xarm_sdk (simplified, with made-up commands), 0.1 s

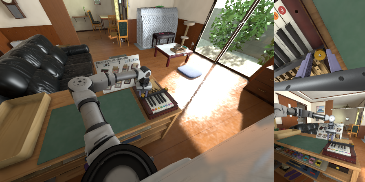R 685 -257 102, 0 0 -100, 28 96 0, 36. Base. Camera 245 -29 663, 65 -25 -72, -37 -93 0
arm.set_servo_cartesian([684.7, -256.8, 101.7, 179.8, 0.1, 163.7])
arm.set_gripper_position(280)
base.move(0.0, 0.0, 0.0)

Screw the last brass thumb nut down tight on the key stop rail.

arm.set_servo_cartesian([684.7, -256.6, 107.2, 179.8, 0.0, 163.7])
base.move(-0.1, 0.0, 0.0)
